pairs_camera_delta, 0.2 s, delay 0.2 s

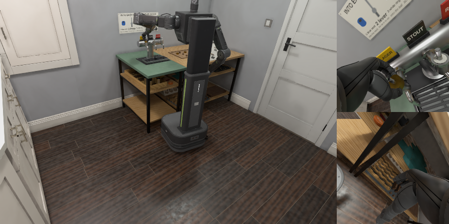R 391 -324 2211, 15 82 55, -56 -39 73, 81, tips 13 -10 103, 18 89 104, 3 90 105, -11 90 102, -24 88 86. L -242 -781 2135, -4 84 54, 72 40 -56, 28, tips 13 -19 104, 20 -60 105, 5 -59 105, -8 -33 51, -18 -33 46. Base. Camera 1515, 5 -84 -55

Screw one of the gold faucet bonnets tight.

R: position x=+0 y=+0 z=+0 rotation rx=+0.1 ry=+0.0 rz=+0.0 thumb thumb_x=+0 thumb_y=+0 thumb_z=+0 index index_x=+0 index_y=+0 index_z=+0 middle middle_x=+0 middle_y=+0 middle_z=+0 ring ring_x=+0 ring_y=+0 ring_z=+0 little little_x=+0 little_y=+0 little_z=+0 | L: position x=-1 y=+2 z=-1 rotation rx=-2.5 ry=+41.3 rz=+26.1 grip=-15 thumb thumb_x=+2 thumb_y=-26 thumb_z=-9 index index_x=-2 index_y=+14 index_z=-4 middle middle_x=+0 middle_y=+14 middle_z=-5 ring ring_x=+0 ring_y=+0 ring_z=-2 little little_x=+0 little_y=+0 little_z=-2 | base forward=+0 left=+0 turn_left=+0.0
